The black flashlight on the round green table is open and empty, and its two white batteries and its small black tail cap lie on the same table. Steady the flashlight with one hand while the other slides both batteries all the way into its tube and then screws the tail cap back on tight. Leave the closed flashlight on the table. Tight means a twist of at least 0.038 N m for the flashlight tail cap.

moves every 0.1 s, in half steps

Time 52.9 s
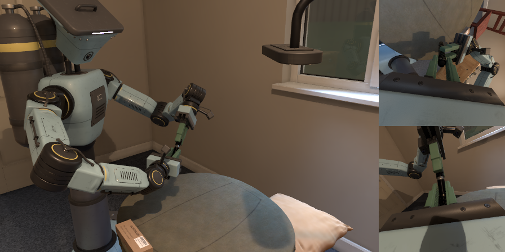C519 R485617513534495594594513467018e418584417 L486611517468572438480431430020e464607604

hold
hold
L500500500483536468500
L498500501468570437500e499502503
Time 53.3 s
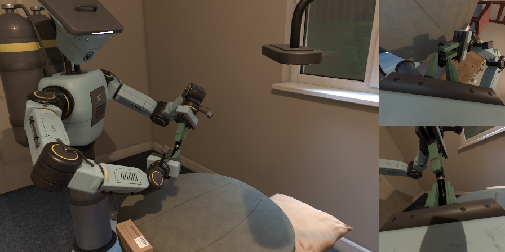C519 R485617513533494594594512468018e418584417 L486611517469572438458431441020e464607605

L499500503463584425500
L500500500463586425500
L500500500463586425500
L500500500463586425500
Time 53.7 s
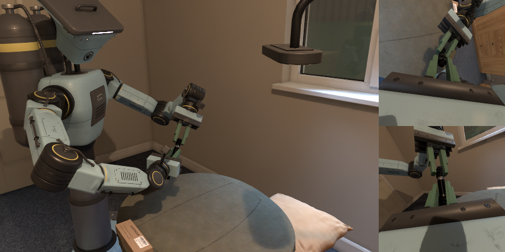C519 R485617513533494594594512468018e418584417 L486611517469572438407462502020e465606606

L500500500463588425500e501500502
L503500501463588425500
L502500499462586423500
L502500499462586423500
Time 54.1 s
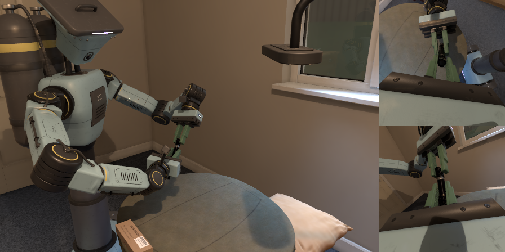C519 R485617513533494594594512468018e418584417 L486611517468572438426522563020e465606606

L500500500462586423500
L502500499463586425500
L500500500462586423500
L500498500463584425500e498502501
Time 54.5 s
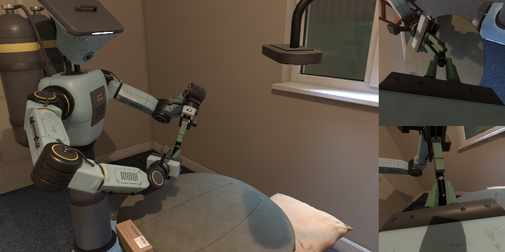C519 R485617513533494594594512468018e418584417 L486611517468572438500565576020e466604607

L500498500462584423500
L501500497465580430510
L500500500477550455500
L500500500491518484500
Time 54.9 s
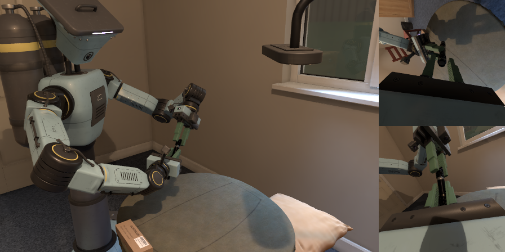C519 R485617513533494594594512468018e418584417 L486611517469572438557566548030e466604608

L500500500
L500500500502494506500
L498500501515466531500
L498500501529434560500
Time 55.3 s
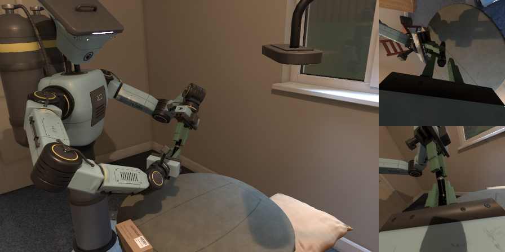C519 R485617513533494594594512468018e418584417 L486611517469572438538570561030e466605608

L498500501537416574500e498504494
L500500500538412577500
L500500500537414575500
L500500500537414575500
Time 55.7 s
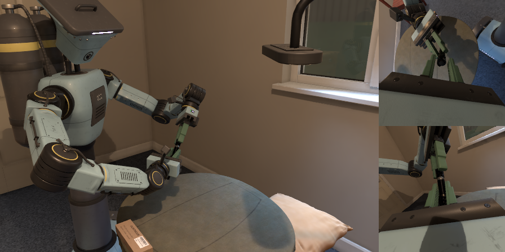C519 R485617513533494594594512468018e418584417 L486611517469572438456547577030e466605607

L500500500537414575500
L500500500537414575500e497508493
L500500500536414576500
L500500500536412576500
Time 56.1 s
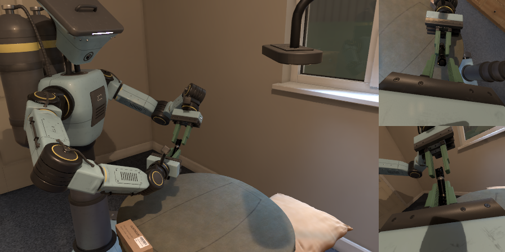C519 R485617513533494594594512468018e418584417 L486611517469572438407489534030e465606606

L500500500537414575500
L500500500537414575500
L500500500538412577500e495506493
L500500500538412577500
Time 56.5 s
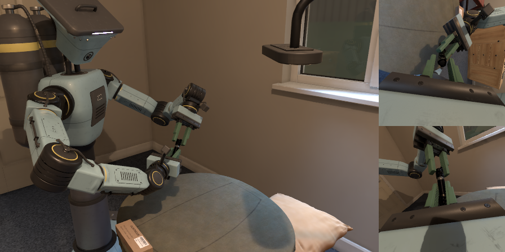C519 R485617513533494594594512468018e418584417 L486611517469572438428440466030e465607605

L500500500538414577500
L500500500537414575500
L500500500537414575500
L500500500537414575500e494510492
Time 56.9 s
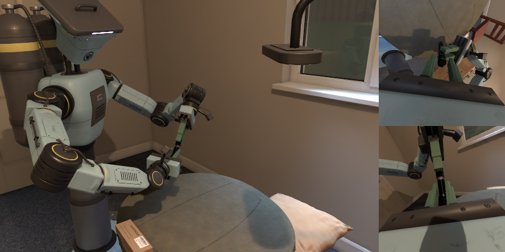C519 R485617513533494594594512468018e418584417 L486611517469572438503435424030e464608604

L500500500537414575500
L498500501537414575500
L500500500537414575500
L499502498537412575500
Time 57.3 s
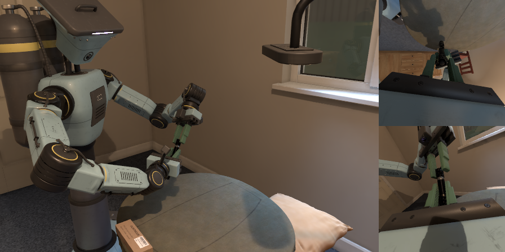C519 R485617513533494594594512468018e418584417 L486611517469572438576479438030e463609603

L499500498537414575500e493510488
L500500500533420571496
L501500502523450545500
L500500500509482518500
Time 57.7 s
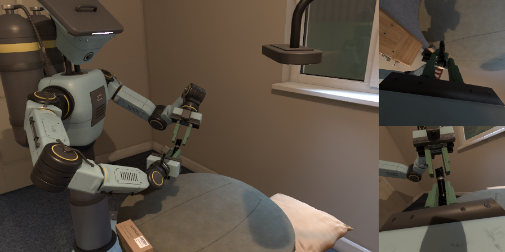C519 R485617513533494594594512468018e418584417 L486611517469572438595524480030e462611601

hold
hold
hold
L498500501500500500496
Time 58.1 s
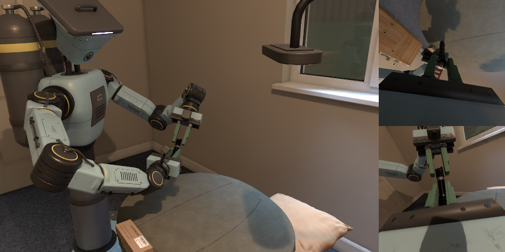C519 R485617513533494594594512468018e418584417 L486611517468572438595524480022e462610601

hold
L500500500500500500496
hold
L500500500500500500496
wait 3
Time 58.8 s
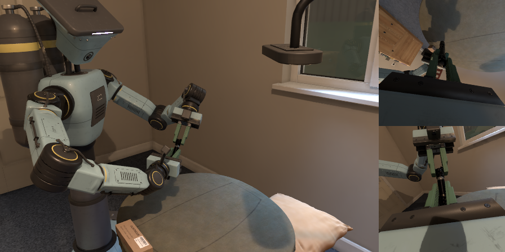C519 R485617513533494594594512468018e418584417 L486611517469572438595524480020e462610601

L500500500485534467500
L500500500468570437500
L500500500463586425500
L500500500463586425500e502496506
